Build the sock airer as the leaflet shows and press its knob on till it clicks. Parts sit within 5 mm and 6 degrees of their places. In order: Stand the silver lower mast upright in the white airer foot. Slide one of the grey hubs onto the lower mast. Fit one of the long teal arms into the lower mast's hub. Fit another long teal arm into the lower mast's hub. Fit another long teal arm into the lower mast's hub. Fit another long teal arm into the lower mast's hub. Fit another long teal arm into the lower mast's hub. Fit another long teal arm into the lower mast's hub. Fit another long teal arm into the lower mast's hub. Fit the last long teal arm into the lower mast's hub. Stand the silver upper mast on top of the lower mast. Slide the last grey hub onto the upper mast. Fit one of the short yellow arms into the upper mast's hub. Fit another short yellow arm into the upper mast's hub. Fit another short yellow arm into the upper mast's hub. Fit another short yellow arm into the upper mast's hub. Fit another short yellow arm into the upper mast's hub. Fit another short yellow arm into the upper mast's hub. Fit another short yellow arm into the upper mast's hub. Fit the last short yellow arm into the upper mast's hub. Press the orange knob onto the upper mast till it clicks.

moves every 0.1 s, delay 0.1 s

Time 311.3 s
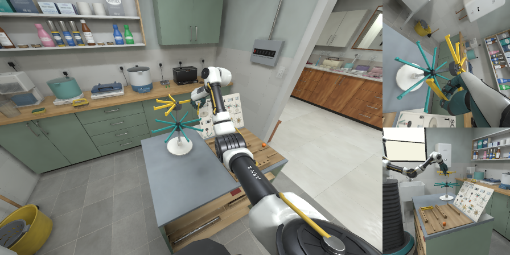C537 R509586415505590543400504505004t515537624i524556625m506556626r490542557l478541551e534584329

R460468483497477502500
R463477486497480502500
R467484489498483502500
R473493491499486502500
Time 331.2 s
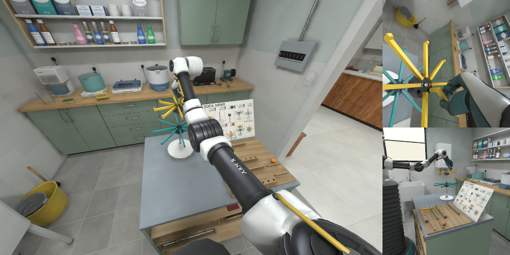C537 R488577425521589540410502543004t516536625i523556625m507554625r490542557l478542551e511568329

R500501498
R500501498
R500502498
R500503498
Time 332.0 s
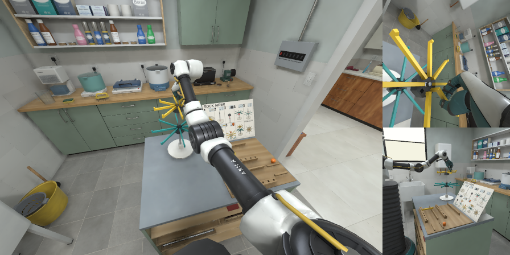C537 R488580425520589540409502541004t516536625i523556625m507554625r490542557l478542551e511571328

hold
hold
hold
hold
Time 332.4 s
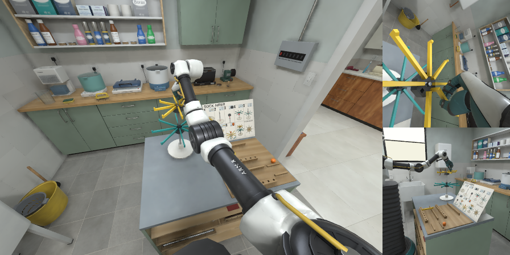C537 R488580425520589540409502541004t516536625i523556625m507554625r490542557l478542551e511570328

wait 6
R499498497
R499500497500500499500
R499501497
R499502498
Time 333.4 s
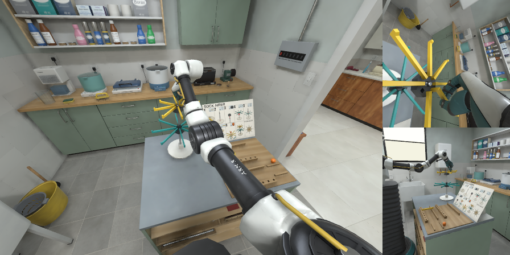C537 R488580425521589540409503541004t516536625i523556625m507554625r490542557l478542551e511570328

R499502498
R499503498
R500502498
R500502498
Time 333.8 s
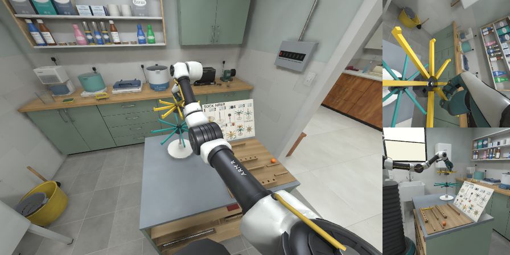C537 R488582425521589540409503541004t516536625i523556625m507554625r490542557l478542551e511572328

R500502498
hold
hold
hold
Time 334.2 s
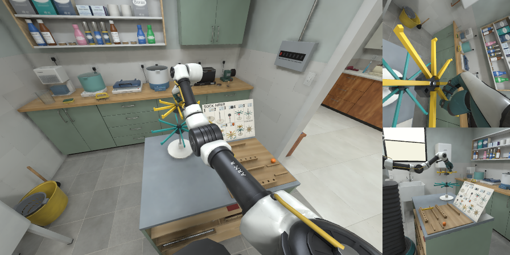C537 R488584425521589540409503541004t516536625i523556625m507554625r490542557l478542551e511573328

R499499498501501499500
R499501498
R499502498500501500500
hold
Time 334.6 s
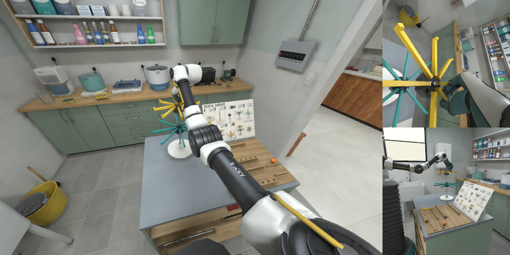C537 R488584425522589540409504542004t516536625i523556625m507554625r490542557l478542551e511574328

hold
hold
Rt500504499i500498499m499497498
R499499498t499500500i500499500m500499500
Rt500498500i500502500m500502500
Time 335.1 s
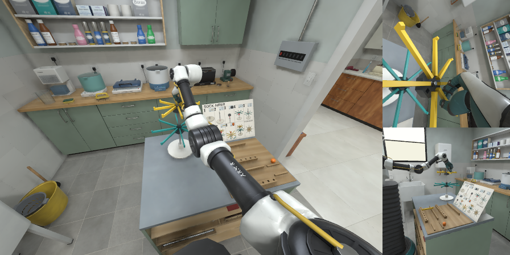C537 R488585425522589540410503543004t515536625i523556625m507554625r490542557l478542551e511574328

Rt500496500i500505500m500504500
Rt500495500i500507500m500508500r500499502l500499501
R500497498t500497500i500507500m500507500r500499504l500499503
R500491497i500503500m500504500l500499503
